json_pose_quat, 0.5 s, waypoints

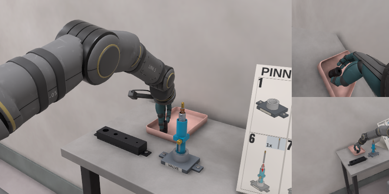R 693 107 838, 0 0 -100, 94 33 0, 36, tips 13 15 105, 20 64 106, 5 64 105. Base. Camera -23 -360 1284, 74 55 -39, 59 -80 -1
{"arm": {"position": [0.693, 0.107, 0.838], "rotation": [0.001, 0.577, 0.817, 0.002], "gripper": 0.036, "thumb": [0.013, 0.015, 0.105], "index": [0.020, 0.064, 0.106], "middle": [0.005, 0.064, 0.105]}, "base": [0.000, 0.000, 0.000]}

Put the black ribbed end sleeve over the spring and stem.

{"arm": {"position": [0.693, 0.108, 0.838], "rotation": [0.001, 0.574, 0.819, 0.002], "gripper": 0.006, "thumb": [0.013, 0.025, 0.105], "index": [0.020, 0.052, 0.106], "middle": [0.005, 0.053, 0.106]}}
